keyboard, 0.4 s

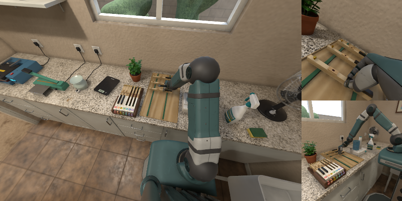R 121 712 604, -23 97 6, 22 0 97, 0, tips 15 36 125, 16 58 126, 7 43 74. Base. Head 10 56. Camera 757, 0 83 56, 100 0 0

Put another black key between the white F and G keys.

> r11 thumb 0 6 -2 index 1 -5 -1 middle 0 0 -4
